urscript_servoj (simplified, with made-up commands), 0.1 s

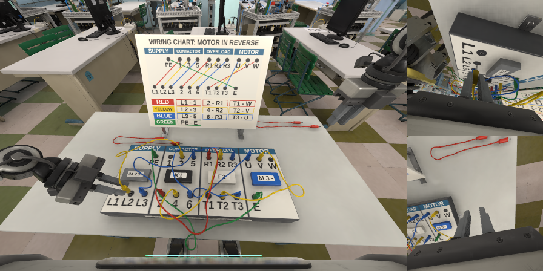R joints 100 75 -94 100 -87 95 -155, 412 -400 215, 0 0 -100, 0 -100 0, 21. L joints 90 96 -123 127 -59 49 -86, 252 236 96, -2 -72 -70, 100 -3 0, 12. Torso joints 428. Base. Head 0 50. Camera 117 0 496, 64 0 -77, 0 -100 0
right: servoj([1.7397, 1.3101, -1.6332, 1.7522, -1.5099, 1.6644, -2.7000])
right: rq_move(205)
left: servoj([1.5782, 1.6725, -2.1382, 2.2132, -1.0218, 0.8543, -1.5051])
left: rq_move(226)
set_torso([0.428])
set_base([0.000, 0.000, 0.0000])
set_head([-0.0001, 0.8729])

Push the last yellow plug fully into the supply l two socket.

left: servoj([1.5751, 1.6640, -2.1401, 2.2087, -1.0225, 0.8489, -1.5043])
left: rq_move(255)
set_head([-0.0026, 0.8719])
